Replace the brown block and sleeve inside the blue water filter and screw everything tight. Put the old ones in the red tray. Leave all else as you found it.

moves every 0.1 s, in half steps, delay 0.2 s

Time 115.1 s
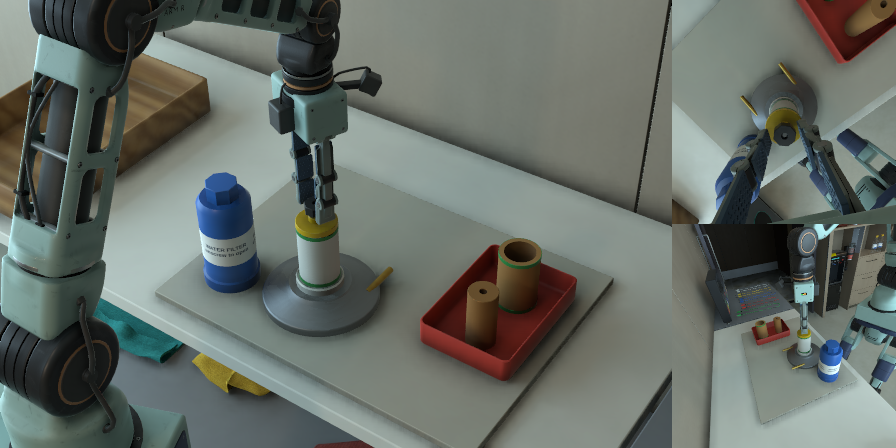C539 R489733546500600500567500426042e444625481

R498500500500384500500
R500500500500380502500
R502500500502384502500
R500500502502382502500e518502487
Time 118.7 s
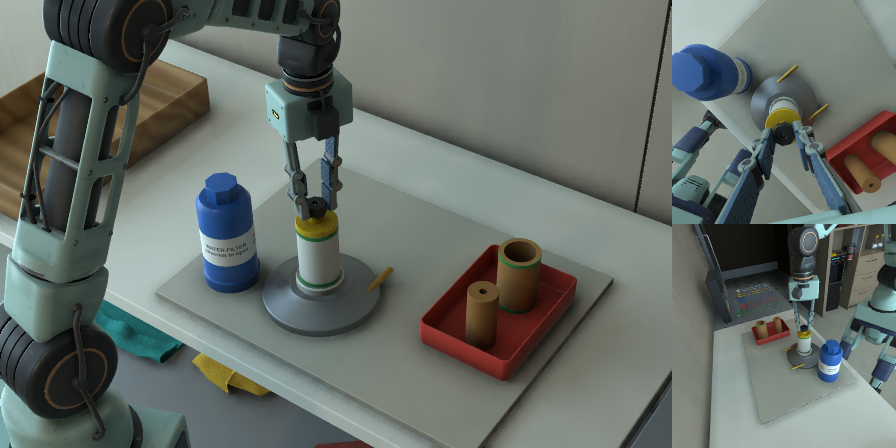C539 R489733546501600501597499526029e446625479

R500502502498616500500
R500502502498616500500
R500502502498620500500
R500502502498616500500
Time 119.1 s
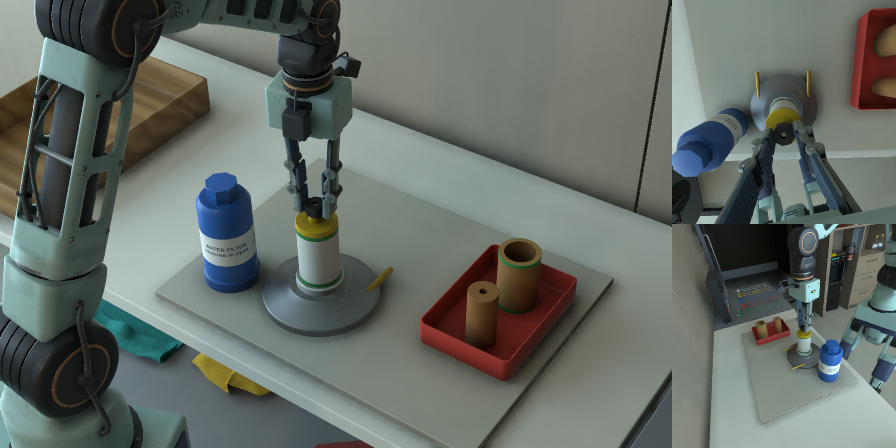C539 R489733546501600500580500440028e443625481

R500502502498616500500
R500502502498616500500
R500502502498620500500
R500502502496618500500
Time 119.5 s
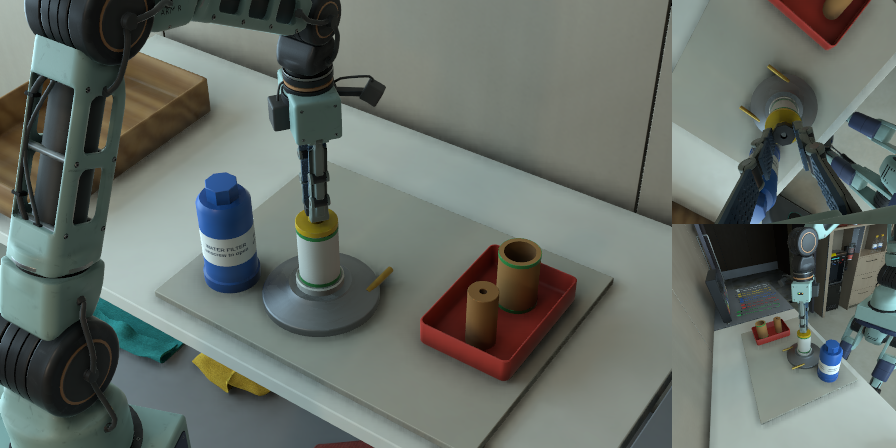C539 R489733546500600501504501400028e441625482

R500502500496616500500
R500502500496616500500
R500502500496616500500
R500502500498616500500
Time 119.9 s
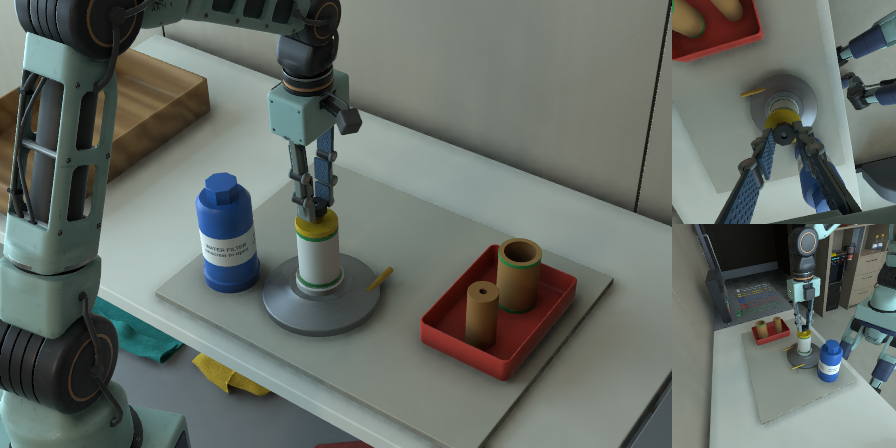C539 R489733546501600501431501427028e439625484

R500502500498618500500e496502510
R500502500498620502500
R500502500498612500500
R500502500498574500500
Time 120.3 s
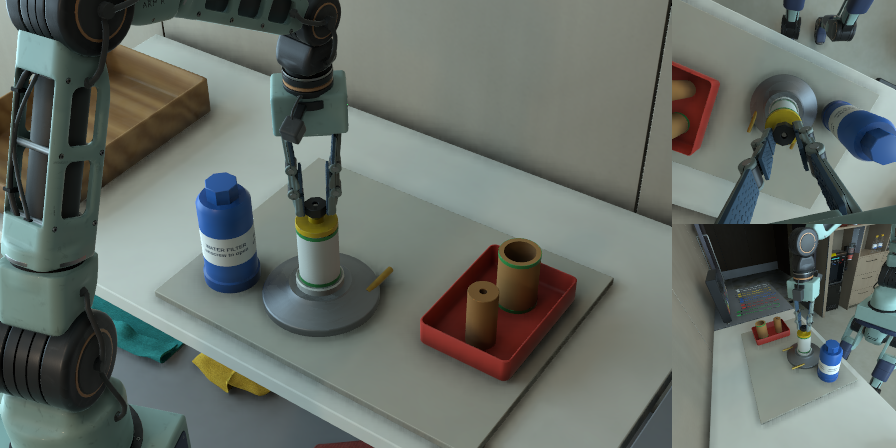C539 R489733546501600501402500519028e436625486

R500502500498526502500
hold
hold
R500502500498498500513
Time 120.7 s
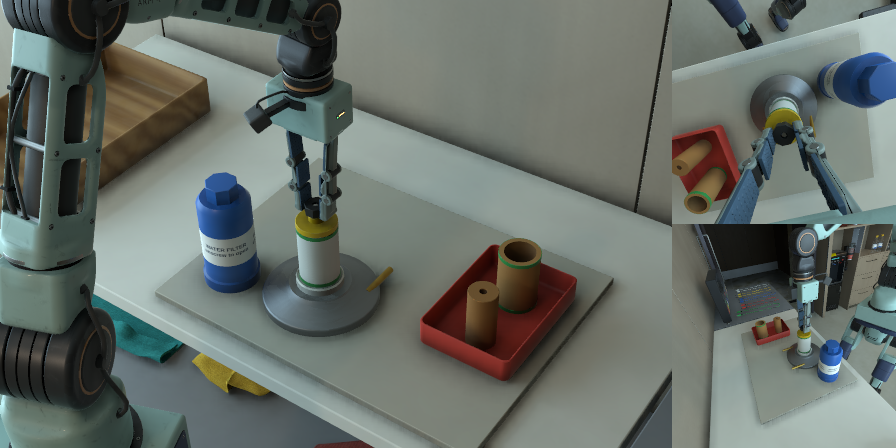C539 R489733546500600501419500559028e435625487

hold
hold
R500500500500500502500
R500500500500478502500
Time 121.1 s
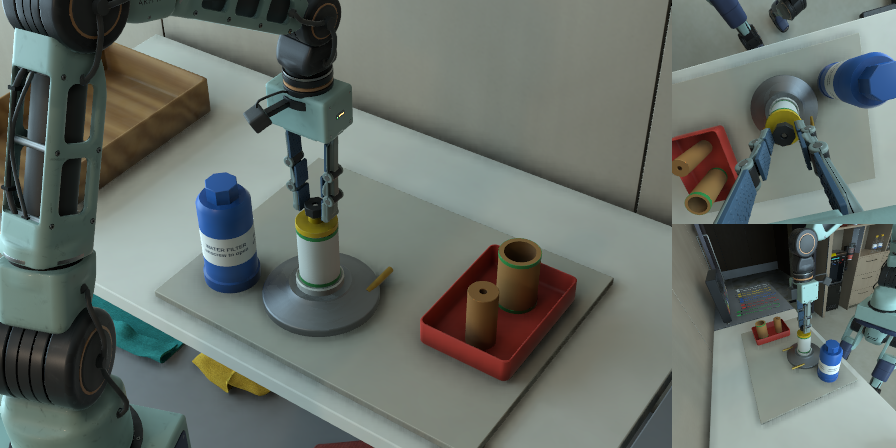C539 R489733546501600500419501559042e435626488

R500500500502430500500
R500498500502396500500
R500498500500386500500
R500500502500384502500
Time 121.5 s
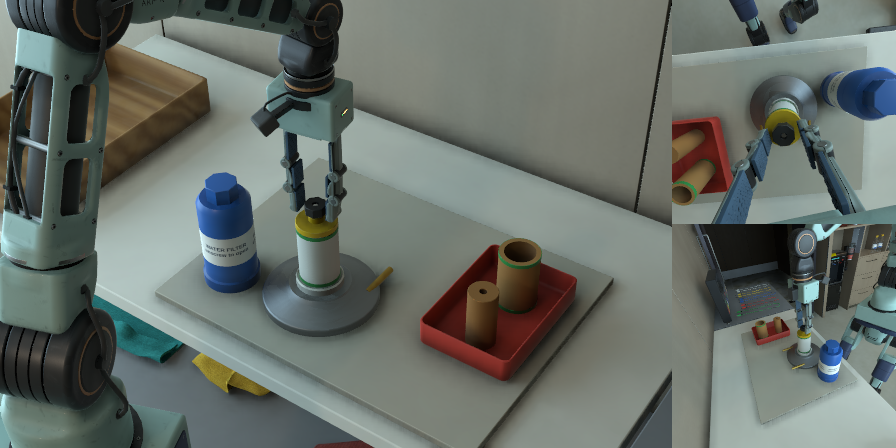C539 R489733546500600500404500527042e437625486

R500500500502384502500
R500500498502382502500
R500500498502384500500
R500500500500384500500
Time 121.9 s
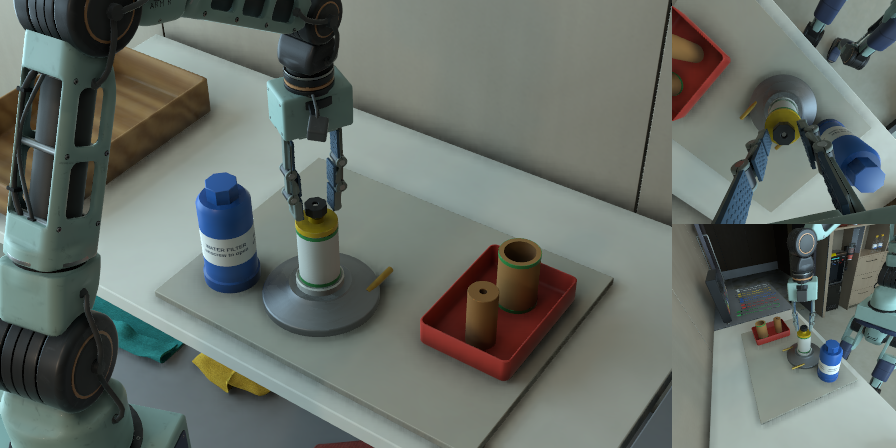C539 R489733546500600500413500451042e439625485

R500500500500384502500
R502500500502384502500
R500500500502382502500
R500500500502382500500
